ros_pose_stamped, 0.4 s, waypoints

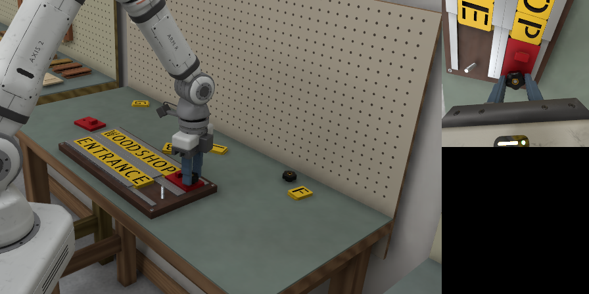R 351 -336 50, 0 -1 -100, 92 -39 1, 35. Base. Camera -721 -470 651, 90 6 -43, 9 -99 6
pose: {position: {x: 0.3510, y: -0.3362, z: 0.0503}, orientation: {x: 0.834, y: 0.552, z: 0.000, w: 0.004}}
gripper: {position: 0.0347}
base: {forward: 0.0000, left: 0.0000, turn_left: 0.000}

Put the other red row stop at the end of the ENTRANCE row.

pose: {position: {x: 0.3517, y: -0.3365, z: 0.0497}, orientation: {x: 0.997, y: 0.076, z: 0.004, w: 0.002}}
gripper: {position: 0.0248}
base: {forward: -0.0001, left: 0.0000, turn_left: 0.000}
